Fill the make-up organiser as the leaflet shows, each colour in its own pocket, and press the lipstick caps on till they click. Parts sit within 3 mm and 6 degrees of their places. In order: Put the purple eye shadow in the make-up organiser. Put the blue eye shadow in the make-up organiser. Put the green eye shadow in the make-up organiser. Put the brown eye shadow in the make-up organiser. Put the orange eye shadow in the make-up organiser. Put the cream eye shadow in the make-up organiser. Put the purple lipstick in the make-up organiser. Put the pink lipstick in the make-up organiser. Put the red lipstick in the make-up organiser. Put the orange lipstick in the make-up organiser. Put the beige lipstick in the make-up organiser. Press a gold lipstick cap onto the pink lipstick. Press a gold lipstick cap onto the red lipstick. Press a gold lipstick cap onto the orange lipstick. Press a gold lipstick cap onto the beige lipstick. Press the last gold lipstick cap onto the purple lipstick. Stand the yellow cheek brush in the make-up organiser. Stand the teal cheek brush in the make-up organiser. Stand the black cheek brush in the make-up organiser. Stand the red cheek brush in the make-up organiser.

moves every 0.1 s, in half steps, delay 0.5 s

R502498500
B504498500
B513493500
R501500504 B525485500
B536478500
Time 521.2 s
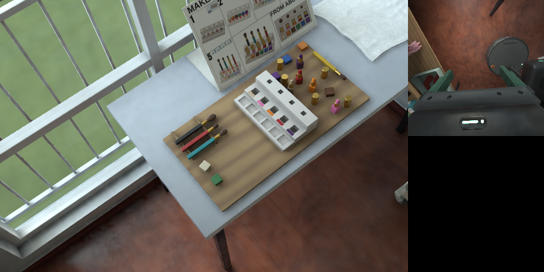C562 R454747264500600500590500543110e532638260

B545473500
B550470500
B552469500
B551469500
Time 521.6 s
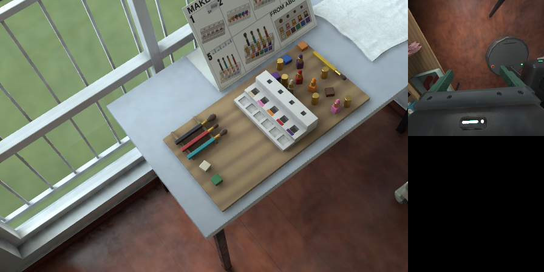C562 R455747269500600500590500543110e533638266

B546472499
B539477499
B528484500
B516491500
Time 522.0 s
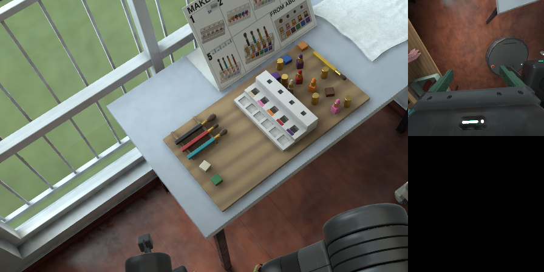C562 R457747294500600500590500543110e535638290

hold
hold
hold
hold
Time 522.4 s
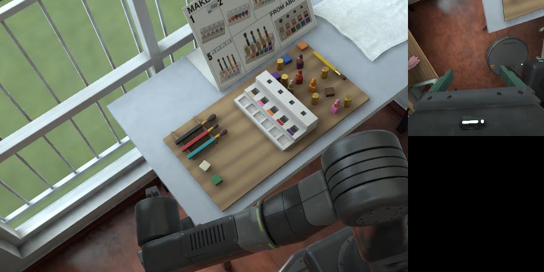C562 R459747314500600500590500543110e537638309

hold
R508494515500504500500
R516492532500510500460
R528496562500518500460
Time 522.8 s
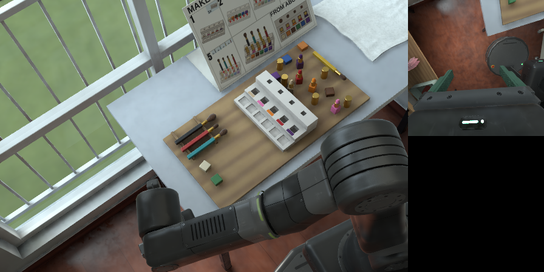C562 R459747315500600500590500543110e537638311

R536504588500524500460
R542510603500528500500
R546512607500530500460
R547512608502532500460
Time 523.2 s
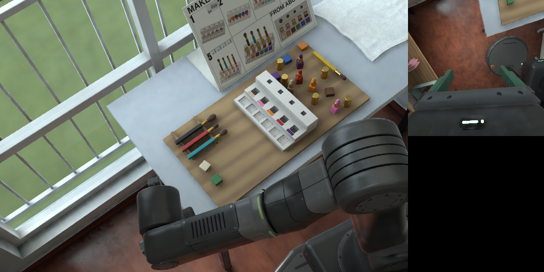C562 R460746318500600500592500539110e538638312

R547512608502532500460
R547514608502532500500
R545516609502532500500
R545516609502530498500
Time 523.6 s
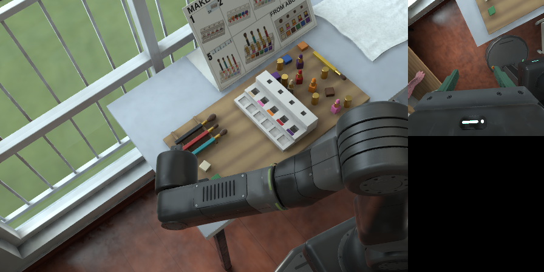C562 R469748338500600499598500520070e542637318

R545516609502530498500
R546518607502532500500
R546518607502532500500
R546520607500530500500
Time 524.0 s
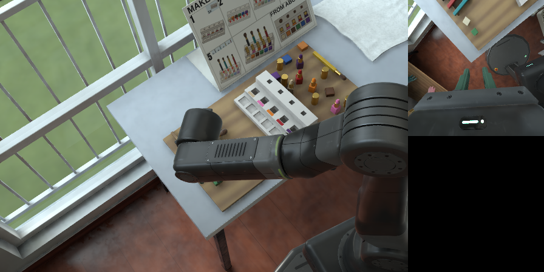C562 R479751361500600499600500497030e543637325

R546520607500530500500
R545522609502532500500
R546522607502532498500
R546524607502530498500
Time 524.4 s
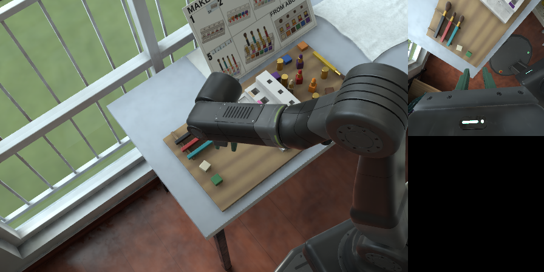C562 R488755384500600500597500474030e541638334

R544524607502530500500
R544526605502530500500
R544528603502530500500
R544532603502530498500
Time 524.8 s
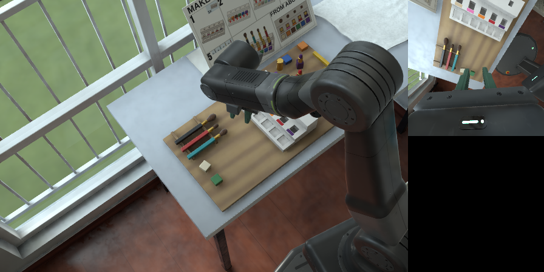C562 R498760407500600499588500452030e538643347

R544534603502530498500
R542538601500530500500
R541544599502530500500
R538550590502526500500
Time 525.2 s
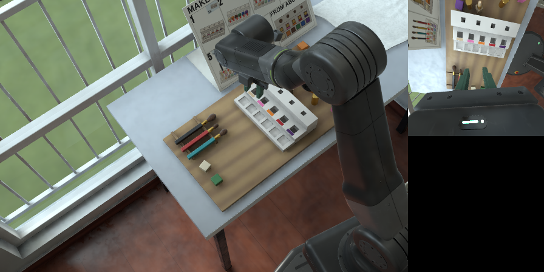C562 R507765430499600499575500434030e537649363

R534554577502522500500
R523552552502516500500
R512548528502510500500
R505534511
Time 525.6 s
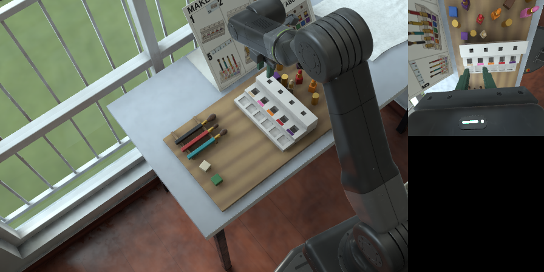C562 R516774452500600499559500419030e537660380

R502522502
R500512498
hold
R500500498
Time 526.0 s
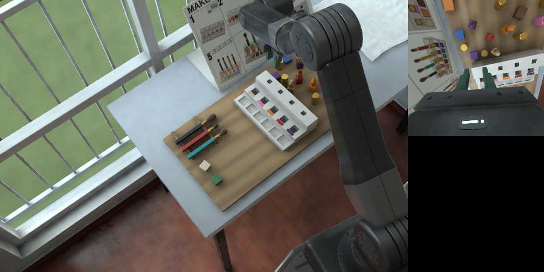C562 R521785464500600500548500412030e537671391

hold
hold
hold
hold
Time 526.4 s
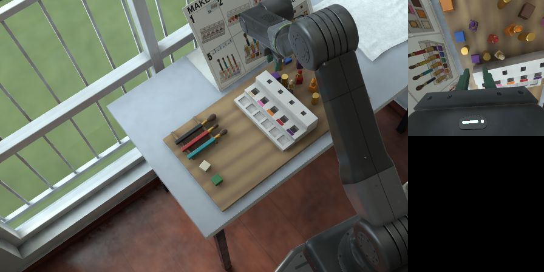C562 R522789464500600500548500412030e537673393

R501498496
R501496496
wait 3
R498502500
R496510499500498500500
R498530500
R500552498
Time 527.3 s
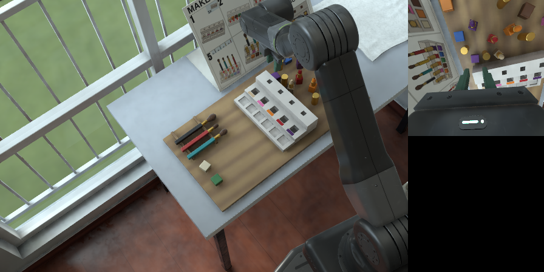C562 R522788464500600500548500412030e537672392

R500562498
R500556498
R500542498
R500530498500500500500
R500518498
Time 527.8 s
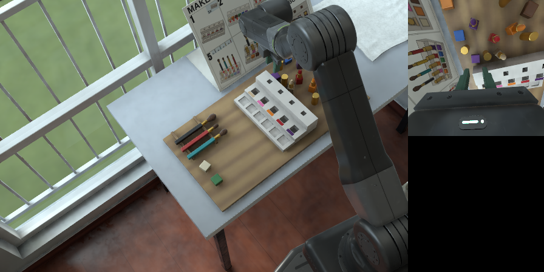C562 R521793464500600500549500413030e535676395

R500508498
hold
hold
R500498498500500500470
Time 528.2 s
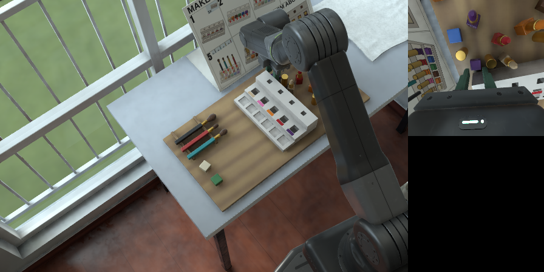C562 R521804464500600500549500413030e534682398

hold
hold
hold
R500498500
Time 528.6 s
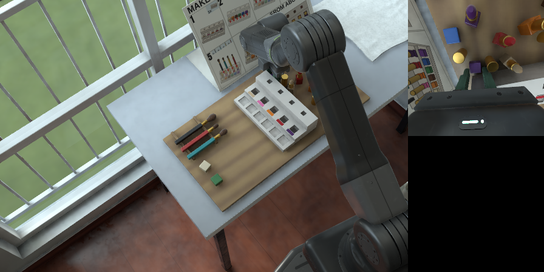C562 R521806464500600500549500413030e533682399

hold
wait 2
R500480498
R500456498
R500426498
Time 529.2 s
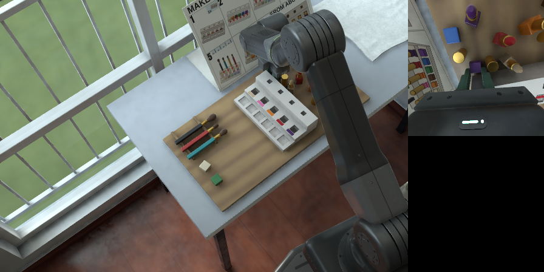C562 R521806464500600500549500413025e533682399

R501412492
R501426462500498500500
R502454428500496500500
R503480404500494498500
R505498392500492500500
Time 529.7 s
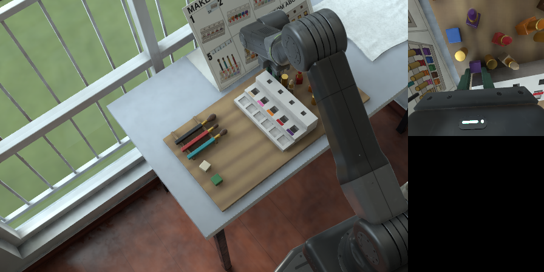C562 R521800464500600500549500413025e535677396

R506508386500492500500
R506510386500492500500
R504512385498492500500
R506516388498492500500
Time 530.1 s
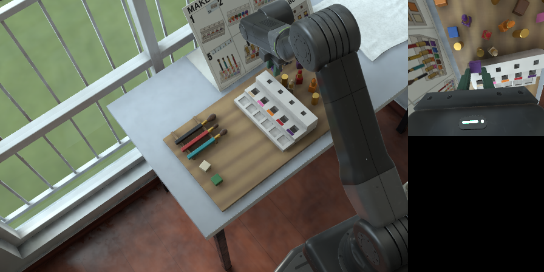C562 R521787454500600500551500414025e537665385

R505524396500492500500
R505530406500492500500
R504532432
R502532458
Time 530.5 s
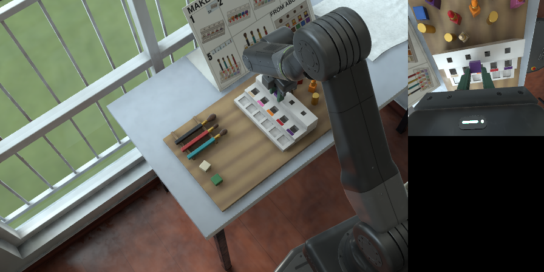C562 R522789430500600501556501417025e536656373

R503528480
R501522492500498500500
R500512498
R500504500
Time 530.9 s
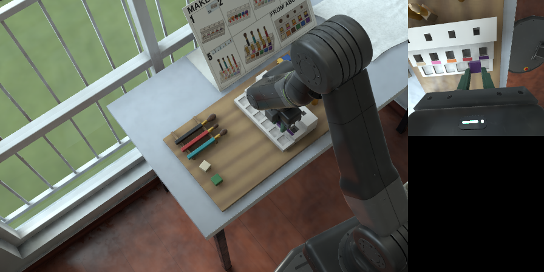C562 R523794409500600501560500420025e533654367

R502500500
R502500498
hold
hold
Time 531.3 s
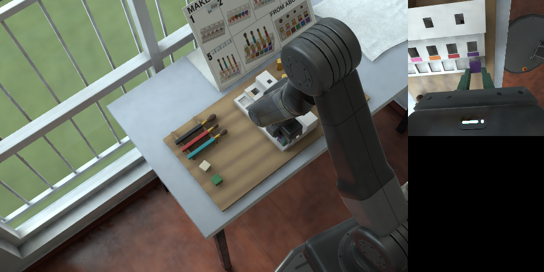C562 R523800405500600500561500421025e530656369

hold
R502502500500502502500
R502504500
R502506500
R500506498
R500506498
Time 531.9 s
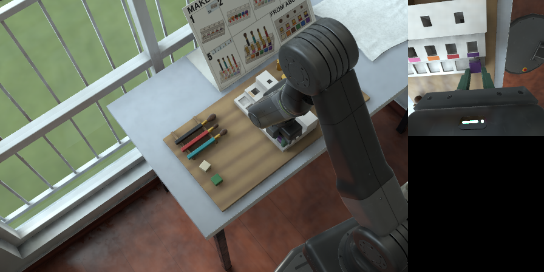C562 R523800405500600500561500421025e530656370

R502506498
hold
hold
hold
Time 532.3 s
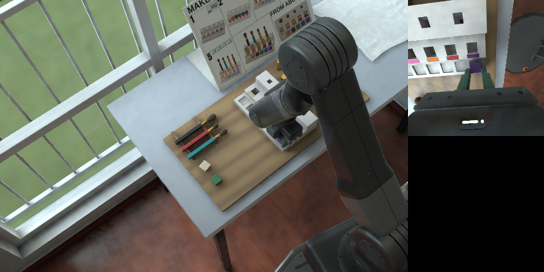C562 R523802405500600500560500420025e529657371

R500498498500500500510
R500498498500500500506
hold
hold
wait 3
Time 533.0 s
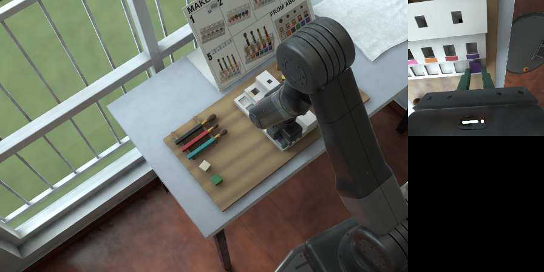C562 R523803405500600500560500420025e529658371

hold
R502482500
R503464506500500500505
R506446531500502500500
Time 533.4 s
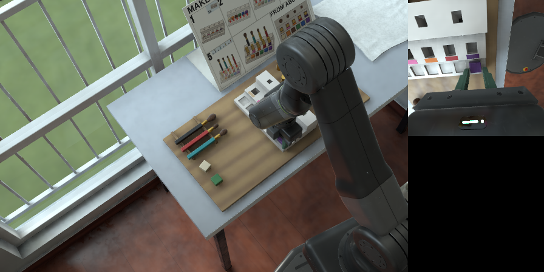C562 R523803405500600500560500420031e529658371

R510442558
R513448583500504500500
R515460597
R516474605500504500500
R515482607500504500500
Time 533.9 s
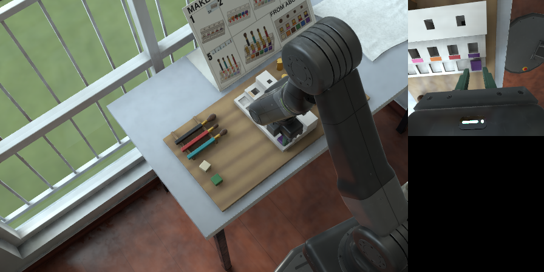C562 R524796408500600500560500420031e533654368

R515490607500504498500
R517494609502504498500
R517502609502504500500
R515506607502504500500
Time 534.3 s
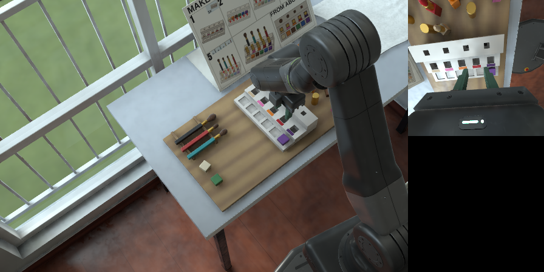C562 R527787428499600500558500418036e539655373

R516514605500504500500
R514522603500504500500
R513532595502504500500
R511540580
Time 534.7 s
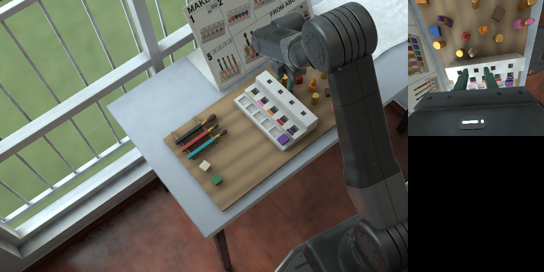C562 R530786452500600500555500417036e541664386

R509544554502502500500
R504542529
R501530510
R500520502
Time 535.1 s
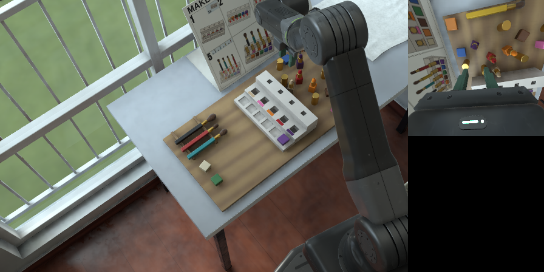C562 R533791474500600499553499415036e542678399

R500512498
R500506498
hold
hold
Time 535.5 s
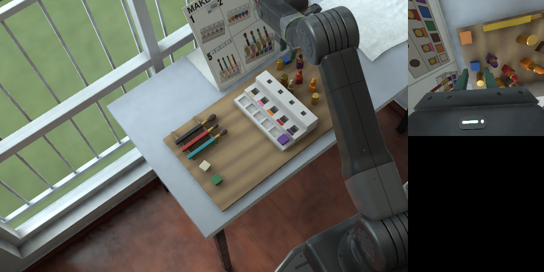C562 R534800482500600500552500415036e542688406

hold
R498508498
R496518497
R498518498
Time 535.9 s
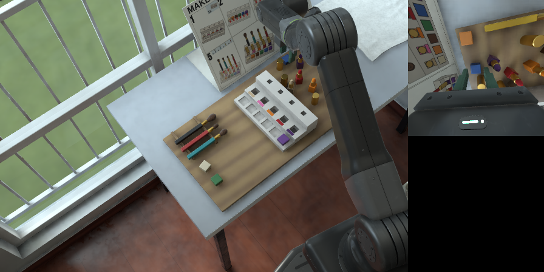C562 R534802482500600500552500415036e542689407

R500510498
hold
hold
R500498498500500500464
hold
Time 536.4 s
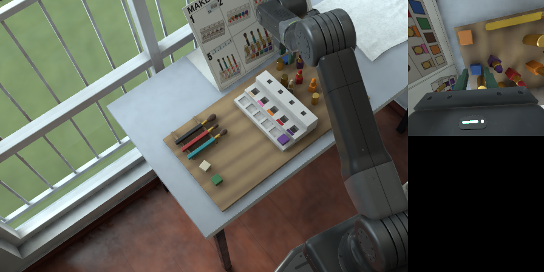C562 R534805482500600500552500415036e541691407

hold
hold
hold
hold
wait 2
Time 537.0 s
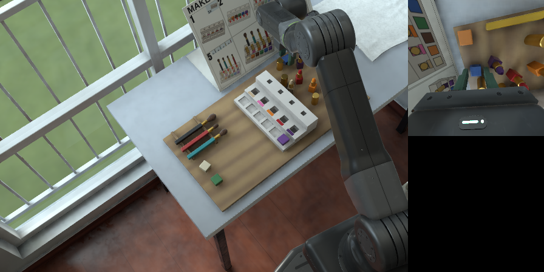C562 R534805482500600500552500415028e541691408

R500478500
R498454498
R498426486
R494416469498498498500
R485432433496496497500
R478460400495496495500
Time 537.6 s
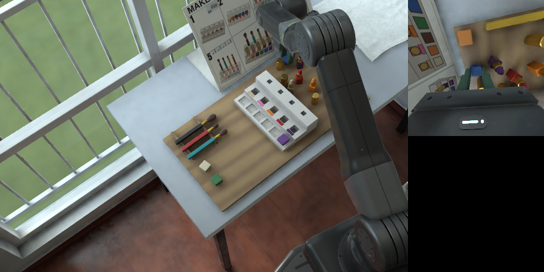C562 R534804482500600500552500415025e541691407

R476478382493494495500
R477488380493494495500
R476496382493494495500
R474502381493496495500
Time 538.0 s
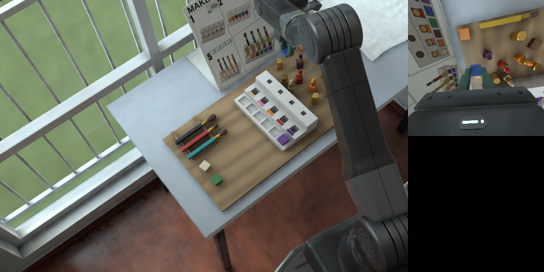C562 R532789475501600499553499415025e542678399

R475508379492496497500
R476514382492494497500
R479522388493494495500
R480530400493496495500
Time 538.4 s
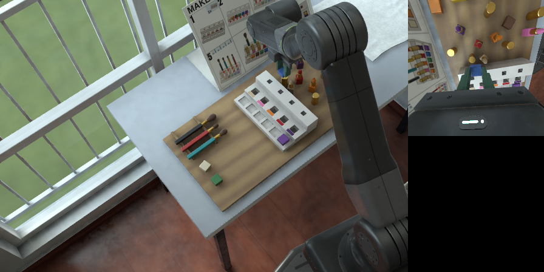C562 R527786450505600495557493418025e538665386

R486536427
R492538456498498500500
R497532479
R499522492
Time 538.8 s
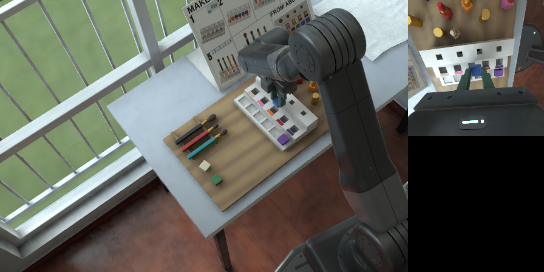C562 R522789425508599490559487421025e533659376

R502510498
R502504500
hold
hold
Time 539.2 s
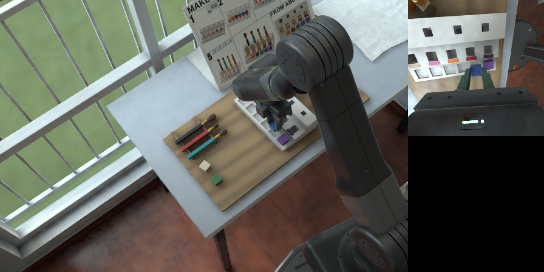C562 R519797414510599488560484422025e528661375

hold
R502500500
R504504501
R504506501498502500500
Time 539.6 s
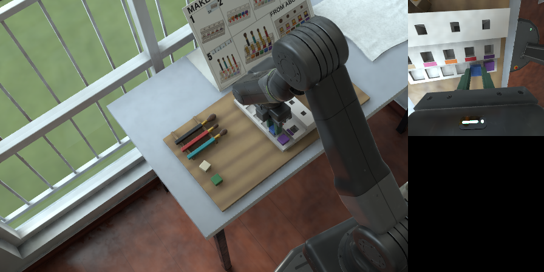C562 R519799414510599488560485422025e527662375

R502508498
R500508498500500500500
R500508498
R500506498
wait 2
